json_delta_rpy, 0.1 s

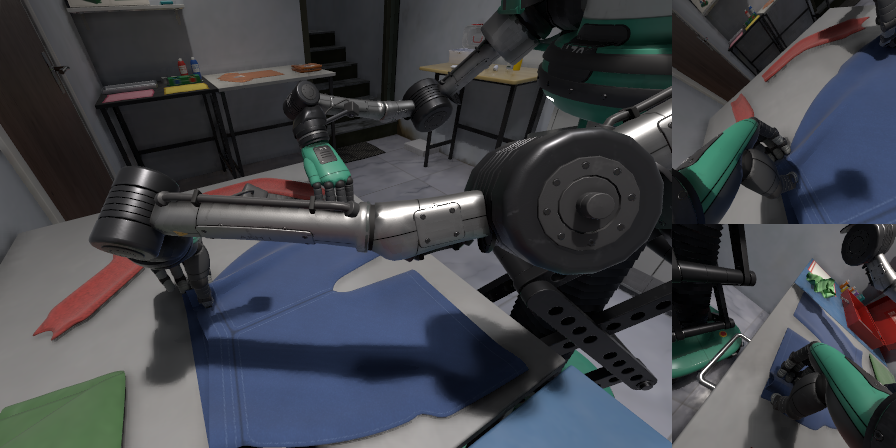R 458 -54 160, 0 0 -100, -46 89 0, 24, tips 15 27 125, 21 66 126, 4 66 125, -12 65 122, -28 64 109. L 660 146 160, 0 0 -100, -46 89 0, 27, tips 15 -23 124, 21 -66 126, 4 -65 125, -12 -64 122, -28 -64 109. Base. Camera 450 467 487, 2 -82 -57, -100 1 -5

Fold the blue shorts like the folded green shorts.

{"right": {"position": {"x": 0.2, "y": 0.8, "z": 0.1}, "grip": 0.14, "thumb": {"thumb_x": 0.0, "thumb_y": 1.3, "thumb_z": 0.0}, "index": {"index_x": -0.1, "index_y": -1.4, "index_z": 0.1}, "middle": {"middle_x": 0.0, "middle_y": -1.5, "middle_z": 0.0}, "ring": {"ring_x": 0.0, "ring_y": -1.6, "ring_z": 0.0}, "little": {"little_x": 0.0, "little_y": -1.6, "little_z": 0.0}}, "left": {"position": {"x": -0.2, "y": 0.9, "z": 0.1}, "grip": 0.18, "thumb": {"thumb_x": 0.2, "thumb_y": -1.0, "thumb_z": 0.1}, "index": {"index_x": 0.1, "index_y": 2.7, "index_z": 0.1}, "middle": {"middle_x": 0.0, "middle_y": 1.6, "middle_z": 0.0}, "ring": {"ring_x": 0.0, "ring_y": 1.6, "ring_z": 0.0}, "little": {"little_x": 0.0, "little_y": 1.6, "little_z": 0.0}}}
